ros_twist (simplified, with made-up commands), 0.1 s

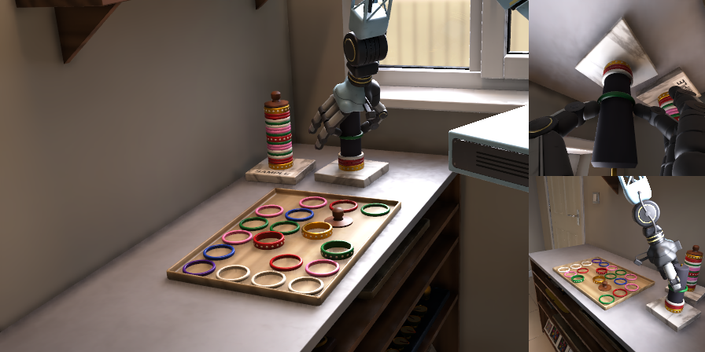R 693 4 132, 44 -20 -87, 41 91 0, 52, tips 0 -39 163, 30 94 176, 0 36 166, -30 95 176. Camera -700 1263 671, 78 -54 -33, -59 -80 -8

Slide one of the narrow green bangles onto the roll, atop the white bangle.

twist: {linear: {x: -0.011, y: 0.001, z: -0.109}, angular: {x: -0.30, y: -0.66, z: 0.00}}
gripper: {position: 0.037}
thumb: {thumb_x: 0.000, thumb_y: 0.000, thumb_z: 0.000}
index: {index_x: 0.000, index_y: 0.000, index_z: 0.000}
middle: {middle_x: 0.000, middle_y: 0.000, middle_z: 0.000}
ring: {ring_x: 0.000, ring_y: 0.000, ring_z: 0.000}
